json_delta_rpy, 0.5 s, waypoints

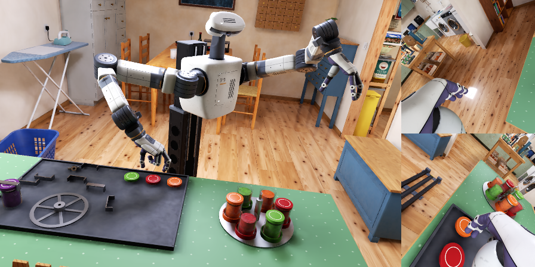R 175 -485 79, 0 0 -100, 81 59 0, 68, tips 15 5 125, 24 88 125, 6 88 125, -10 40 66, -21 39 60. L 630 -19 414, 0 0 -100, -100 0 0, 96, tips 15 12 123, 21 -106 124, 4 -106 125, -13 -107 122, -28 -104 102. Base. Camera 920 -1146 684, -57 71 -42, 75 65 9

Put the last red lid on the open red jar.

{"right": {"position": {"x": -0.2, "y": -2.8, "z": -40.0}, "rotation": {"roll": 0.0, "pitch": 0.1, "yaw": 0.0}, "grip": 0.63, "thumb": {"thumb_x": 0.0, "thumb_y": 5.0, "thumb_z": 0.0}, "index": {"index_x": 0.0, "index_y": -6.0, "index_z": 0.0}, "middle": {"middle_x": 0.0, "middle_y": -6.0, "middle_z": 0.0}, "ring": {"ring_x": 0.0, "ring_y": 0.1, "ring_z": -0.4}, "little": {"little_x": 0.1, "little_y": 0.6, "little_z": -0.8}}, "left": {"position": {"x": -0.4, "y": -0.1, "z": 0.2}}, "base": {"forward": 0.1, "left": 0.0, "turn_left": 0.0}}
